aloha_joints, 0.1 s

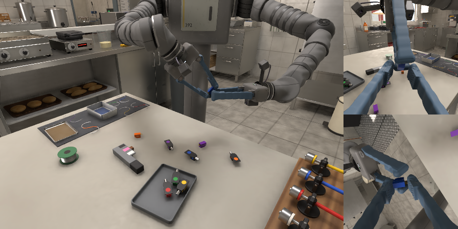R joints 75 10 -67 52 -104 104 -20, 602 58 172, -31 63 -72, 30 -65 -70, 26. L joints 69 46 -101 83 8 50 -155, 601 76 155, 26 -97 0, -95 -25 -17, 28. Camera 1241 33 415, -87 -13 -47, -15 99 -1
[1.211, 0.808, -1.764, 1.445, 0.146, 0.867, -2.709, 0.22, 1.302, 0.175, -1.168, 0.899, -1.816, 1.823, -0.344, 0.21]

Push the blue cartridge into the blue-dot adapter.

[1.211, 0.808, -1.764, 1.444, 0.146, 0.867, -2.709, 0.00, 1.301, 0.177, -1.168, 0.902, -1.816, 1.822, -0.344, 0.15]
